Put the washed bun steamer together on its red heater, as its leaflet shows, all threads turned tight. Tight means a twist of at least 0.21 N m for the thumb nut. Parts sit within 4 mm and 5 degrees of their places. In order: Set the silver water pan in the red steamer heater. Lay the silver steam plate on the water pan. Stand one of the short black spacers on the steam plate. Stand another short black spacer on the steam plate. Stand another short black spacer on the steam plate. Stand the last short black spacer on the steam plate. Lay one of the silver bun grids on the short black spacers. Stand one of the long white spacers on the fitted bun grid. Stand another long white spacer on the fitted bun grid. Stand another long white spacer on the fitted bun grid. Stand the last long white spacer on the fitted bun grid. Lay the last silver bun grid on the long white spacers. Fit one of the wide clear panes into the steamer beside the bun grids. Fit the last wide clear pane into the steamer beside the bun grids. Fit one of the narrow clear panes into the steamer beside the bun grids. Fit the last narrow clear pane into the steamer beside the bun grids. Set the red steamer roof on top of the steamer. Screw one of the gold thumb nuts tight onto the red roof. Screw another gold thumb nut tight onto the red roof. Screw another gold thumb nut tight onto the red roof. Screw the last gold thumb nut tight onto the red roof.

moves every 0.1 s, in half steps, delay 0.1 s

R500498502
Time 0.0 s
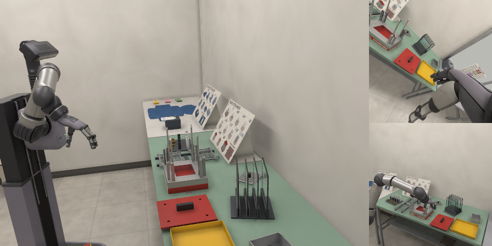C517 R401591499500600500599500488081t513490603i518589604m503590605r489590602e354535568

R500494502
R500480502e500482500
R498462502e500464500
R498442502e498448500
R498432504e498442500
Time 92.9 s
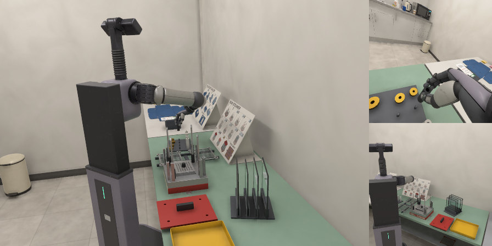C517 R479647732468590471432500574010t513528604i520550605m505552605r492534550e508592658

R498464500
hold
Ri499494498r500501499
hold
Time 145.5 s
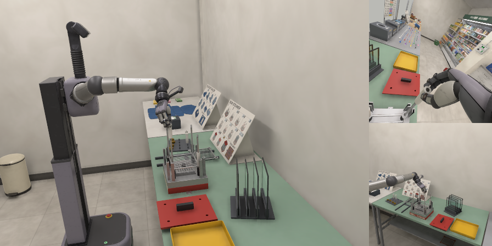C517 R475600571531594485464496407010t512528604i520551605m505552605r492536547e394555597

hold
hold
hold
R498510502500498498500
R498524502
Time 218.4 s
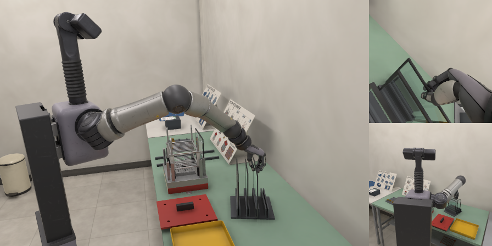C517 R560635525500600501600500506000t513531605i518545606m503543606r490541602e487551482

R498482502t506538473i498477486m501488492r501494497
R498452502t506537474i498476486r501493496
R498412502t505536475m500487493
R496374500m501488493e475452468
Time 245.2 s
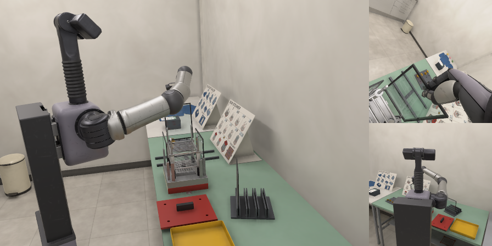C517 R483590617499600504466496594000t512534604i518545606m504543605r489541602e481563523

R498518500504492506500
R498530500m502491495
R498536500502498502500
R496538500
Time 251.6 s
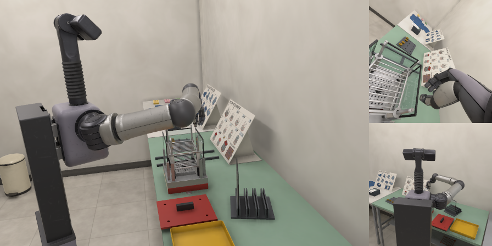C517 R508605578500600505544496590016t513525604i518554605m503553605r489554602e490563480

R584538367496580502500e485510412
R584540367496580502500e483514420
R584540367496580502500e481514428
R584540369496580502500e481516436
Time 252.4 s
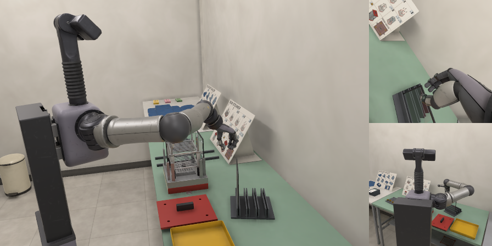C517 R536618536500600502597500524016t513525604i518554605m503553605r489554602e485568459

R543556433496542500500
R523556462498524500500
R508542484
hold
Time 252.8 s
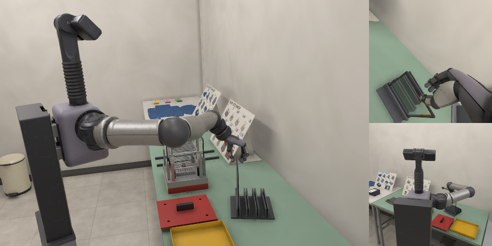C517 R542626527500600501600500506016t513525604i518554605m503553605r489554602e485570458

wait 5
R498498502
hold
hold
R500508504
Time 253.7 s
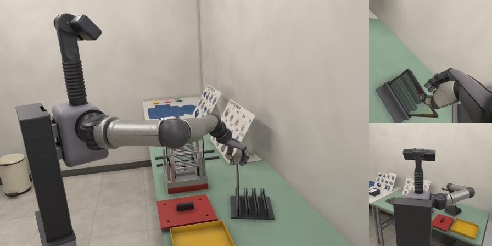C517 R542628527500600501600500505016t513525604i518554605m503553605r489554602e485571458

R502518504
R502526502
R500528502
R498526502
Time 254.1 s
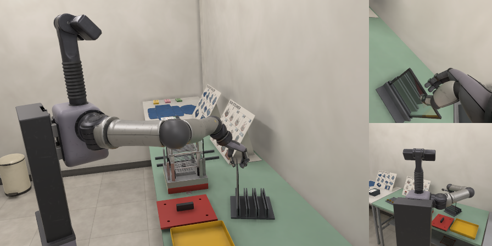C517 R542632527500600500600500505016t513525604i518554605m503553605r489554602e485572459

R498522502
hold
R498508500
hold
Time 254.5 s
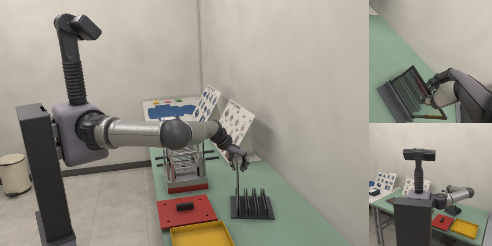C517 R542635527500600501600500505016t513525604i518554605m503553605r489554602e485572460

hold
hold
Rt500504500i500495500m500496500r500496500
Rt500505500m500495500
Ri500494500m500495500r500496500
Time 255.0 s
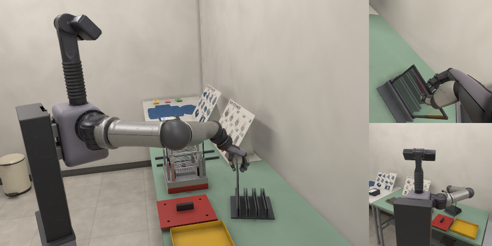C517 R542635527500600501600500505010t513528604i518551606m503550605r489552602e485572460

Rt500505500i500494500m500495500r500495500
Rt500504500i500494500m500495500
Rt500504500i500494500m500495500r500495500
Rt501507498i499494498m500498499r500492500
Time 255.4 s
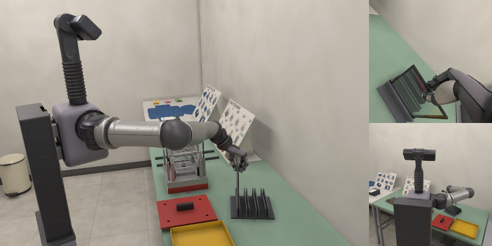C517 R542635527500600501600500505002t513531605i518546606m503545605r489547602e485572460

Rt503524489i498485493m500495497
Rt506537476i498478487m501491494
Rt507540472i499476485m501490494
R498492500t507540472i500474484m501489494r502493497
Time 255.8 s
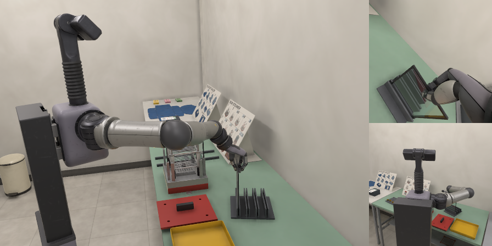C517 R542635527500600501600500505000t514534604i517545606m505543604r489541603e485572460

R498468502t505539473i498472483m499488493
R498436502i498472484
R496396502m501489494e494472492
R494370504500496500500e492468490
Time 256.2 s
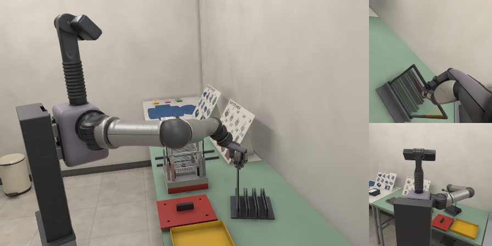C517 R543628527500600500600500506000t514534604i518544606m504543604r490540602e485570459

R480378512500484500500
R466404525500468500500
R455432535500456500500
R449452541500448500500i498471483r500497498
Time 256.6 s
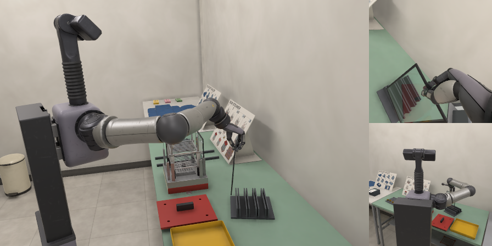C517 R539611530500600501598500519000t515534604i517545606m502541604r491538602e483566456

R445462543500446500500
R445464543502446500500
R443466543502444500500
R443466543502444500500
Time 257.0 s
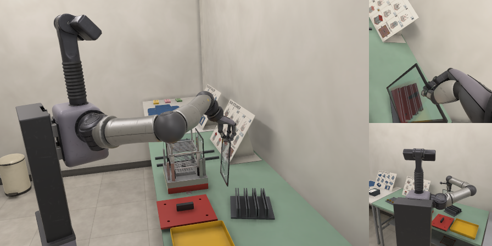C517 R530605537500600501588500547000t515534604i517545606m502541604r490538601e482564455

R445466543502444498500t503538473
R445466543502444498500e500498500
R445466545502444498500e504500508
R445466545502446500500
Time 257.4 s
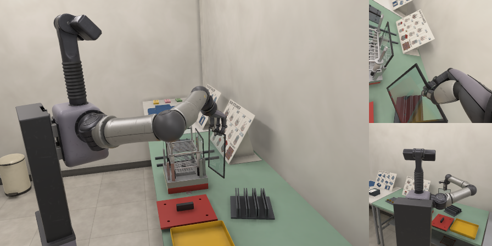C517 R522600543501600502570498572000t515535604i517545606m502541604r490538601e482564455

R445466545502446500500t502538473i497470482
R445466543502444500500
R445466543502444500500
R445466543502444500500
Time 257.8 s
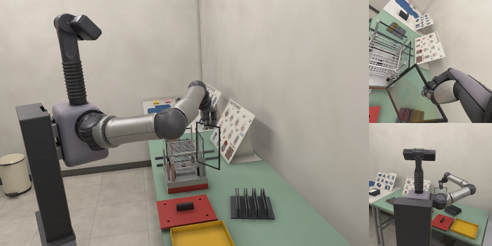C517 R513595550500600503545498589000t515534604i518545606m502541604r490539601e483563457

R443466545502444498500
R443466545502444498500
R445466543502444498500t501538473m503490494
R445468543502444500500e515496540
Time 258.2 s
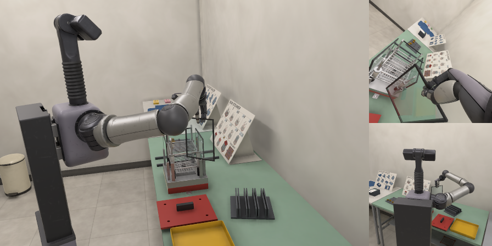C517 R505590557500600504515497599000t515534604i518545606m502541604r490539601e485561462

R445466543502444500500e517500546
R445468545500444500500
R445474543500446500500
R447486541502448500500
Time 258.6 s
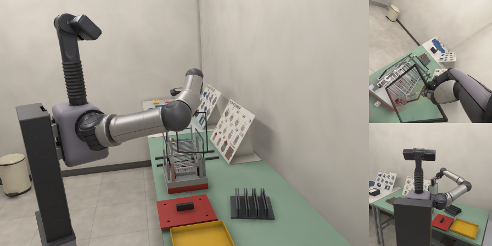C517 R496585564499600504485496599000t514534604i518545606m502542604r490539602e487560470

R457510533502460500500
R472530520502474498500
R484532510t500538474
R492522504500494500500
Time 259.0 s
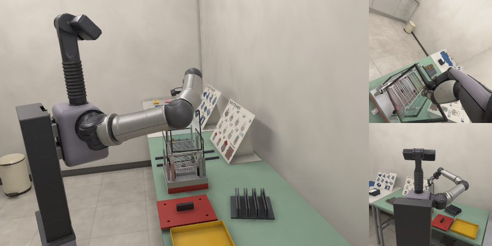C517 R491588568499600504467495594000t514534604i518545606m502542604r490539602e489562474

hold
hold
hold
hold
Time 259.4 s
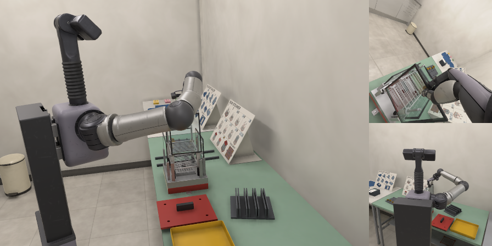C517 R491590568498600504466495594000t514534604i518545606m502542604r490539602e489562474

R496500502502496500500
R496502502502490502500
R496504502504486502500
R496508504504484504500
R496518504
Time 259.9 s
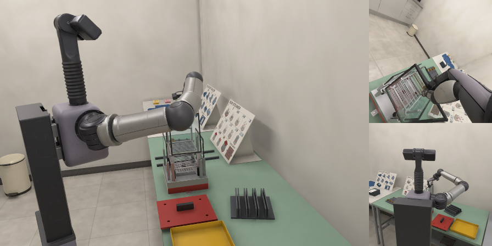C517 R491590568497600506462494592000t514534604i518545606m502542604r490539602e489563475

R496530502502492502500
R496538500e502524494
R496538500
R496526502
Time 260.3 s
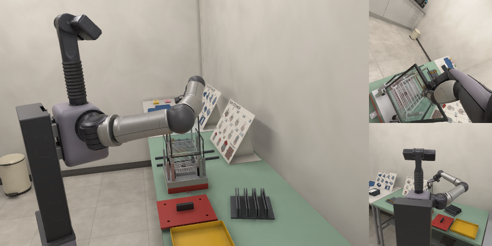C517 R491595568496600507458492590000t514534604i518545606m502542604r490539602e490567474

R496514502t499538474m502489494r500497499
hold
hold
Rm501490494r501495498
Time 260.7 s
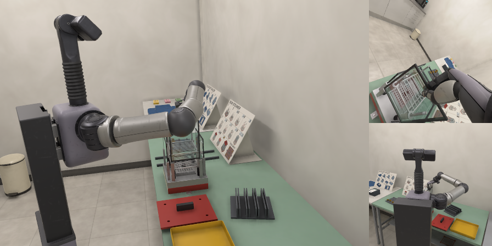C517 R490598569496600507458492590000t513534604i518545606m504543605r489540603e490568474

R498498500
hold
Rm503487492r502494497
hold
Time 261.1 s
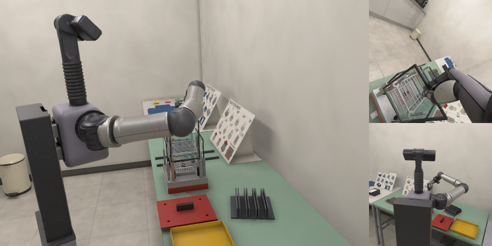C517 R491598568496600507458492590000t513534604i518545606m501542605r489540603e490568474

R498498502502504498500
R498496500504508496500m501489494
R498496500504510496500
R498496500504510496500
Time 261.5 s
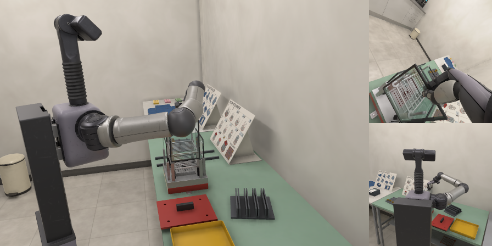C517 R491598568497600508460491591000t513534604i518545606m504543605r489540603e489567473

Rt499538475m500490495
hold
hold
R496498500
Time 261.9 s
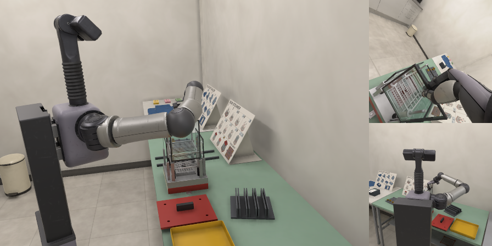C517 R491598568498600510463491592000t513534604i518545606m504543605r489540603e489567472

hold
hold
hold
R496498502500502500500
R496500502
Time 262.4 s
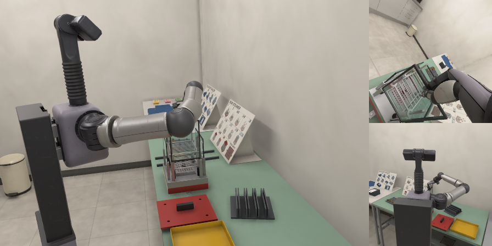C517 R491598568499600510463491592000t513534604i518544606m504543605r489540603e489567472

R496506502500502498500
R498512500500502498500
R498516500
R498516500m500490493r502493496
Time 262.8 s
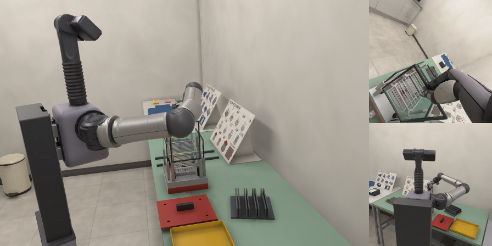C517 R491600568499600510464491593000t513534604i518544606m504543605r489540603e489567471

R496512502
R496506502
Rm500491495
hold
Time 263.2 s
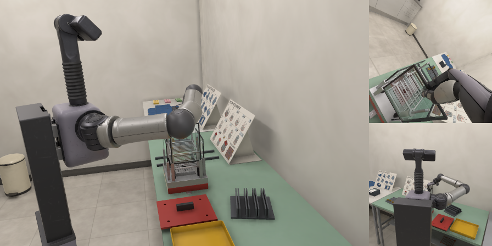C517 R491601568499600510464491593000t513533604i518544606m505542604r490540603e489568471

hold
R498508500t499539474m497494497
R498520498
R498536498m498493496
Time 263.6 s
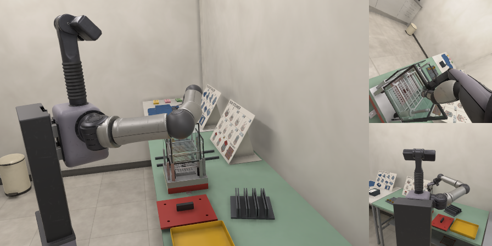C517 R491602568499600510464491593000t513533604i518544606m505543605r490540603e489568471

R498550498m500490495
R498564500500500500500e502528498
R498570500e502534498
R496568500m497493496
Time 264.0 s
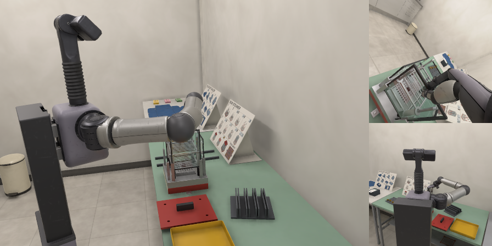C517 R491612568499600510464491593000t513533604i518544606m507542605r490540602e489572470

R496558500
R496546502
R496536502m499491495
R498522502
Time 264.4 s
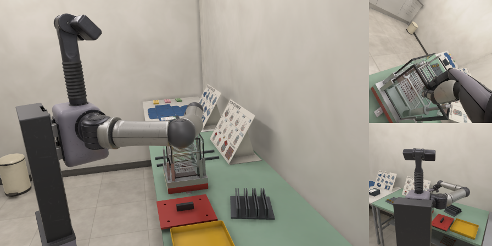C517 R490620568499600510464491593000t513533604i518544606m504543605r490540602e489576470

R498510500m500490494
hold
hold
Rm498492496
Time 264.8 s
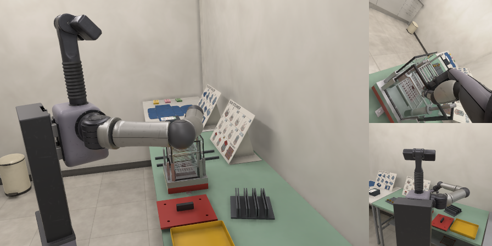C517 R491622568499600510464491593000t513533604i518544606m507542605r490540602e489576470

hold
hold
Rt498522490i498485493m500496498r501496498
R498496502t501500500i500499500m502500500r500499500
Rt500498500i499501500m502501500r500502500
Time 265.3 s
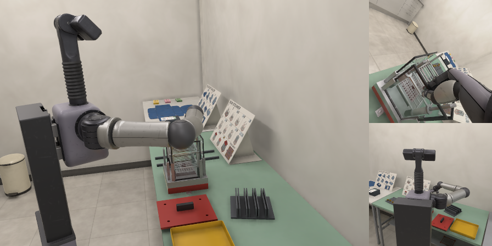C517 R491622568499600510464490593000t513533604i519544606m504543605r490540603e489576470

R498492502t499498500i498502500m502503500r500503500
R498472502t499497500i500504500m501504500r500504499
R498450496500496500500t499494499i500511500m501508500r500513501
R496440470498478500500t499485499i500520497m500516500r500520500
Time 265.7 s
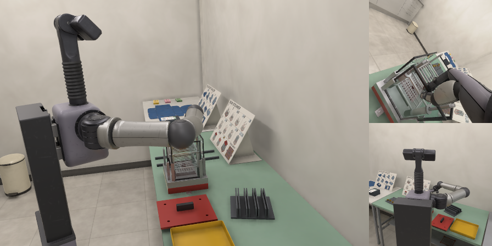C517 R491620568499600510464491593005t514529605i518546606m506546605r490543602e489575470

R493448440496454498500t499479499i500523498m499521500r500522500
R491466412496434498500t500475500i500523499m499524500r500523500
R490486398496422498500t500474500i500526500m499523501r500527500e489512466
R490510392496416498500i500517501m498521500e492520472
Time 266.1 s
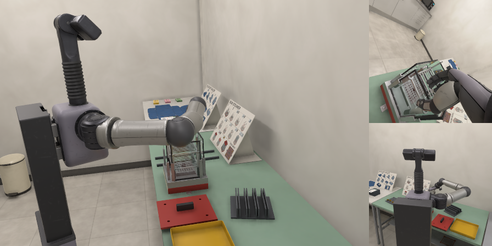C517 R490612558498600508443493582053t513506605i518572606m506570606r490570603e488574466

R490536394494414498500r500514499
R490570400494416498500i500503499m498507499r500505499
R490598406496420496500
R491620414496424496500
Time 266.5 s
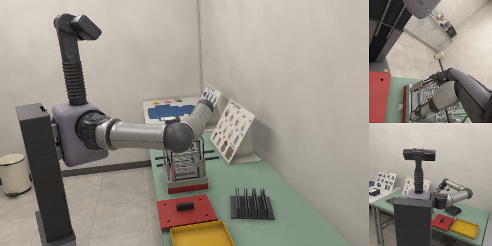C517 R489619542497600504412496548081t513492604i518584606m504587605r489587603e487578462

R491632418496426496500
R493638422496428496500e496544500
R493636426498430496500e496544502
R493626436498440496500e496542504
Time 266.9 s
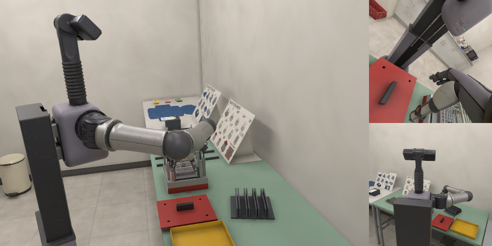C517 R488637530498600502401498515081t513492604i518584606m503588605r489588602e486582462

R493612450498454496500e498538510
R493594468498470498500
R496576484
R498548494
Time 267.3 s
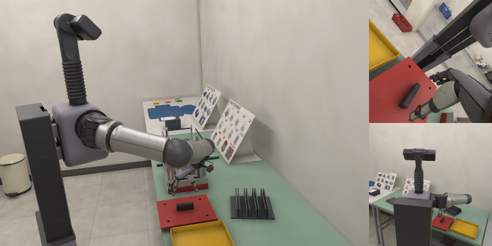C517 R488658520500600500401500485081t513492604i518584606m503588605r489588602e486589463

hold
R498508500
hold
hold
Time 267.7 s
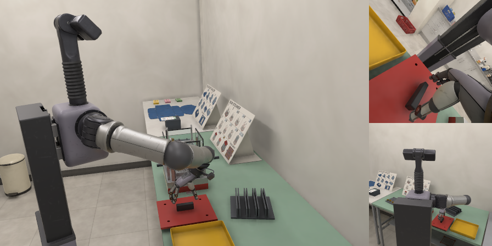C517 R488662520500600500401500483081t513492604i518584606m503588605r489588602e486591464

hold
R498510500
R500522500
R500532500
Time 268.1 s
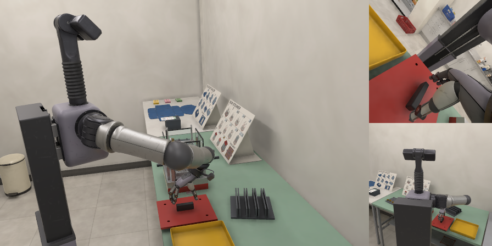C517 R487664520500600500401500483081t513492604i518584606m503588605r489588602e486591464

R500534500
R498532500
R498526500
R498518502
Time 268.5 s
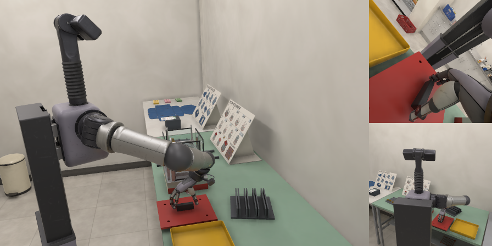C517 R488669520500600500401500483081t513492604i518584606m503588605r489588602e486593466

hold
Ri500504499
hold
Ri500504499
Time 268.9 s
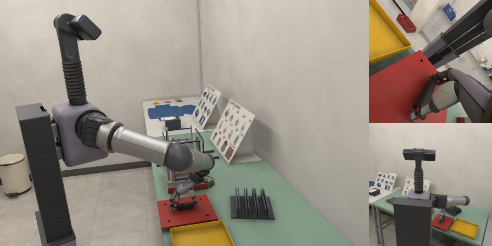C517 R488670520500600500401500484081t513491604i518587605m503588605r489588602e486593466

Ri500501500
Rt500506501i500496501m500496500r500497500
R498498500t500514501i500488501m500488500r500489500
Rt500512501i500489500m500488500r500489500
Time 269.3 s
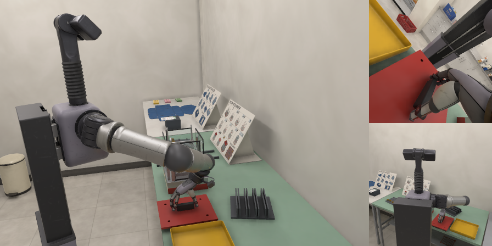C517 R488671520500600500401500484075t513496605i518584606m503583605r490584602e486593466

Rt500498500i500504499m500488500r500489500
Rt500504501i500503500m500501500r500498500
Rt500517501i499495502m500498500
Rt501532499i499484502m500496500
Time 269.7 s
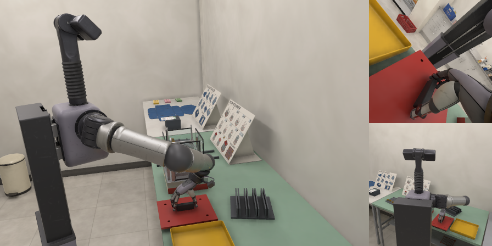C517 R488670520500600500401500484070t513499605i518583606m503579605r490576602e486593466

Rt501531498i499484502m500492500
Rt501528498i500484501m500490499
Rm500489499
R498494502
R498470500
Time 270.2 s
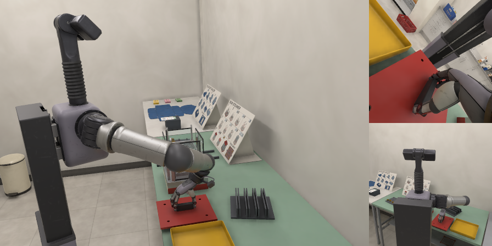C517 R488670520500600500401500484065t513502605i518580606m503580605r489577602e486593466

R498440502e498480480
R498400506500502500500e498466472
R498370510500508498500e498458470
R496356518500516500500
